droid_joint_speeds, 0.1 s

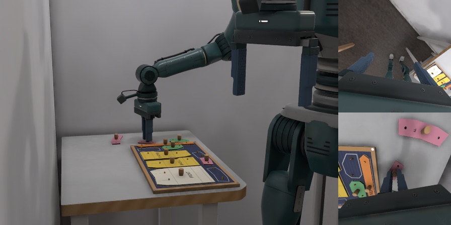R joints -47 42 36 97 55 -76 -7, 158 -567 23, -1 0 -100, -25 -97 0, 14. L joints 109 33 -113 87 -73 79 -131, 517 169 307, 0 0 -100, 0 -100 0, 110. Torso joints 508. Base. Camera 1091 579 423, -65 -73 -21, -74 67 0

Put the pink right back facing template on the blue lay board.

[0.00, 0.00, 0.00, 0.01, 0.00, -0.01, 0.01, 1.00, 0.00, 0.00, 0.00, 0.00, 0.00, 0.00, 0.00, 0.00, 0.000, 0.000, 0.000, 0.00]
